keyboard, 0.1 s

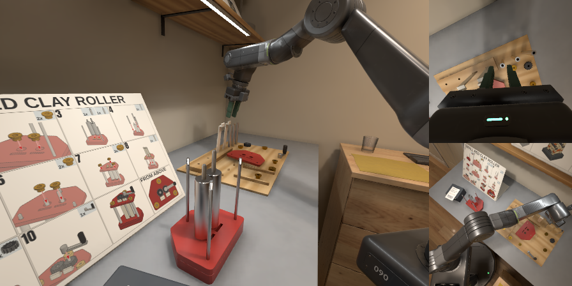R 83 118 892, -18 97 18, 71 0 71, 28. Base. Camera 291, 1 28 96, 100 -4 0

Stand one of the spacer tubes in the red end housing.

> f4 w1
